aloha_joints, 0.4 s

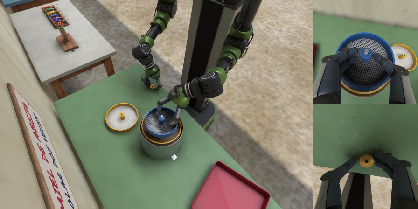R joints -17 -16 101 40 -78 95, 331 -73 17, 0 0 -100, 9 -100 0, 43, tips 0 -31 146, 12 29 147, -12 30 146. L joints 10 -9 111 54 -78 53, 555 185 195, 74 -11 -66, -14 -99 0, 36, tips 0 27 146, 12 -26 147, -12 -26 147. Torso joints 699. Base. Camera 872 429 840, -45 -39 -81, -66 75 0
[0.180, -0.148, 1.945, 0.944, -1.353, 0.923, 0.29, 0.000, 0.027, 0.146, 0.012, -0.026, 0.147, -0.012, -0.026, 0.147, -0.293, -0.286, 1.763, 0.697, -1.369, 1.662, 0.34, 0.000, -0.031, 0.146, 0.012, 0.029, 0.147, -0.012, 0.030, 0.146, 0.699, 0.000, 0.000, 0.000]

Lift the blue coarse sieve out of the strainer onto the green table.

[0.180, -0.148, 1.944, 0.944, -1.353, 0.923, 0.29, 0.000, 0.027, 0.146, 0.012, -0.027, 0.147, -0.012, -0.027, 0.147, -0.287, -0.281, 1.758, 0.698, -1.379, 1.650, 0.24, 0.000, -0.023, 0.146, 0.012, 0.021, 0.147, -0.012, 0.023, 0.146, 0.698, 0.000, 0.000, 0.000]
